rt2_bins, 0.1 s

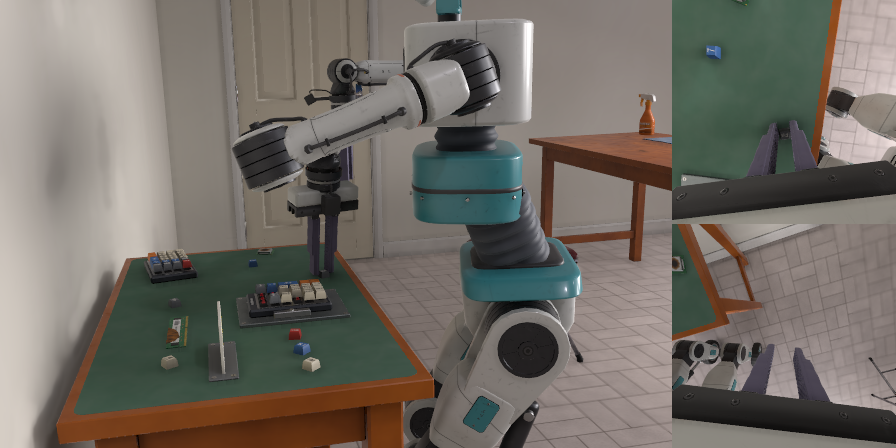R 327 -411 912, 0 0 -100, -9 -100 0, 33. L 319 13 799, 8 -12 -99, -82 -57 0, 20. Base. Camera 71 1297 1181, 16 -96 -22, -99 -16 -4

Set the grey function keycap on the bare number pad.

0 128 128 128 128 128 128 189 128 128 128 128 128 128 227 128 128 128
